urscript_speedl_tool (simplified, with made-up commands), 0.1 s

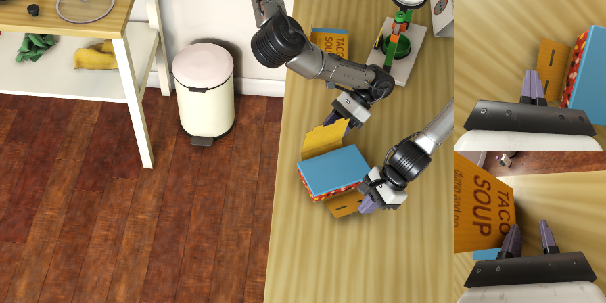R 241 1312 1020, -66 60 -46, -33 33 89, 34. L 303 1311 778, -46 87 -19, -36 2 93, 0. Base. Camera 1354, -3 81 59, 100 3 0

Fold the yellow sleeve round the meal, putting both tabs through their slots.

right: speedl(in_tool([-0.007, -0.011, 0.002, 0.14, 0.00, 0.16]), a=5)
right: rq_move(163)
left: speedl(in_tool([0.000, 0.000, 0.000, 0.00, 0.00, 0.00]), a=5)
left: rq_move(255)
set_base([0.000, 0.000, 0.00])
